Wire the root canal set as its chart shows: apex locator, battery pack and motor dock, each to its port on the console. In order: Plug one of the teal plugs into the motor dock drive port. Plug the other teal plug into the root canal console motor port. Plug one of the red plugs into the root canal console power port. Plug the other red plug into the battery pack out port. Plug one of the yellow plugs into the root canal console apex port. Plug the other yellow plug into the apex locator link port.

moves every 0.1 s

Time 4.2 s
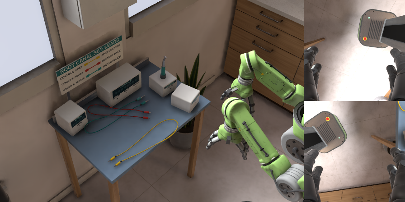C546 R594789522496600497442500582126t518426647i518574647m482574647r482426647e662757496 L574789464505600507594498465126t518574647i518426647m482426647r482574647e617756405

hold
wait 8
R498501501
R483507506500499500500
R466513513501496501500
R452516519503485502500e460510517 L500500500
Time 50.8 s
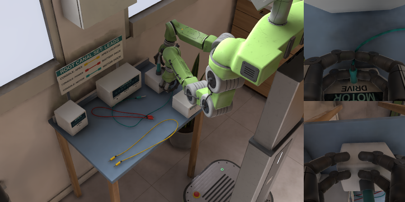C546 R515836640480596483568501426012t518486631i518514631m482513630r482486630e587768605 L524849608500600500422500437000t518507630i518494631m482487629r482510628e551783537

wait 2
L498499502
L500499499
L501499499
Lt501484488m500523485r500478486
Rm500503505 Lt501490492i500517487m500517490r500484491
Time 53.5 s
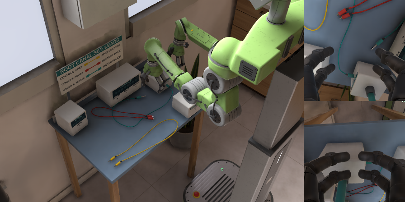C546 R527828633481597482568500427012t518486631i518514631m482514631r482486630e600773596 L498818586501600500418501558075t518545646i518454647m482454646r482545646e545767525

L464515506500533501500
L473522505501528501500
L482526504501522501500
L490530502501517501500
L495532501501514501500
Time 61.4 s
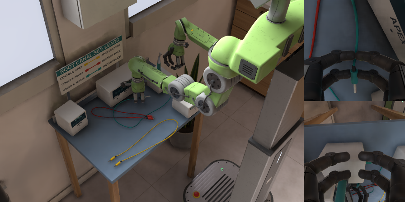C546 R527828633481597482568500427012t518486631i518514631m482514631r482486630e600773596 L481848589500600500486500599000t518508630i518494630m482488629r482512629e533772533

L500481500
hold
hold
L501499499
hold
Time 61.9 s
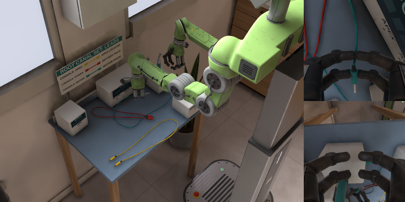C546 R527828633481597482568500427012t518486631i518514631m482514631r482486630e600773596 L480843590500600500486500599000t518508630i518494630m482488629r482512629e533770533

L501498499500498500500
L501492498500490500500
L502486495500480500500
L504485489500471500500
L505488482500465500500
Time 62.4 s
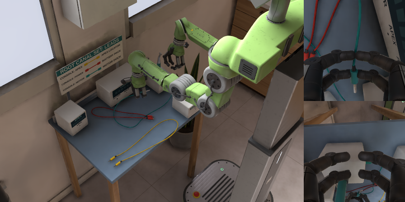C546 R527828633481597482568500427012t518486631i518514631m482514631r482486630e600773596 L481839588500600500462500592000t518508630i518494630m482488629r482512629e534771531

L507492475500463500500
L508495471500463500500
L505498472500463499500
L501500475499462499500
L494501481499462500500
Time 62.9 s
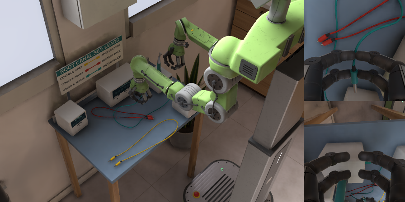C546 R528828632481597482568500427012t518486631i518514631m482514631r482486630e600772596 L483836575500600501413500549000t518508630i518494630m482488629r482512629e540775522

L488501487499463500500
L480499494500463500500
L475500498500463500500
L473503502500463500500
L474507504500463500500
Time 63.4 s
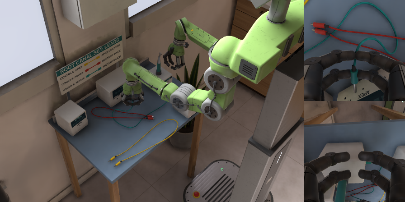C546 R527828633481597482568500427012t518486631i518514631m482514631r482486630e600773596 L473838572500600500401500484000t518508630i518494630m482488629r482512629e533777523

L479514503500465500500
L485520502500468501500i500524481
L492523501500474501500
L497521500500481501500
L501513499501490501500
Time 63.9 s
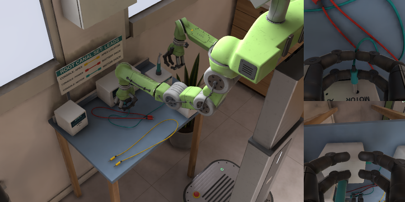C546 R527828633481597482568500427012t518486631i518514631m482514631r482486630e600773596 L465847573501600499422500437000t518508630i518494630m482488629r482512629e527778527

hold
hold
L501499499500500500500
hold
hold
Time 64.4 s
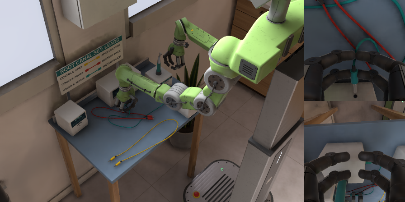C546 R527828633481597482568500427012t518486631i518514631m482514631r482486630e600773596 L466849573500600500424500435000t518508630i518494630m482488629r482512629e527779526

hold
L501499500
L500499500
L498499502499500499500
L496498504498500498500
L496497505498501499500
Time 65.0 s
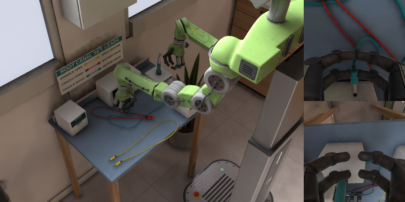C546 R527828633481597482568500427012t518486631i518514631m482514631r482486630e600773596 L464848574502600498424501435000t518508630i518494630m482488629r482512629e525778528

L496498505
L496499505
L497499504
L497499504
L497499504
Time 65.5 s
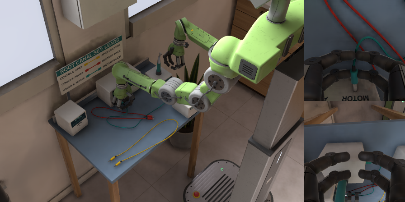C546 R527828633481597482568500427012t518486631i518514631m482514631r482486630e600773596 L462848577502600498424500436000t518508630i518494630m482488629r482512629e522775531

hold
hold
L500498500
hold
hold
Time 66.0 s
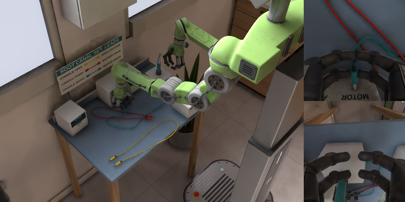C546 R527828632481597482568500427012t518486631i518514631m482514631r482486630e600773596 L461848577502600498424500436000t518508630i518494630m482488629r482512629e521775532

L498499503
L496499505
L494498507
L494499507
L493499507
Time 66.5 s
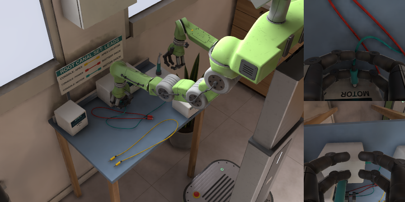C546 R528828632481597482568500427012t518486631i518514631m482514631r482486630e600773596 L460849579502600498424500435000t518508630i518494630m482488629r482511629e519773534

L492498508
L490497510
L491499510
L494498507
Lr500478486
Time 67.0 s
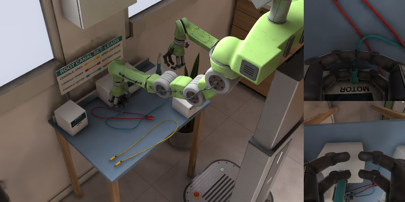C546 R528828632481597482568500427012t518486631i518514631m482514631r482486630e600772596 L458849581502600498424500435000t518508630i518494630m482488628r482511628e516770536

hold
hold
L498498502
L501498499
L502498498
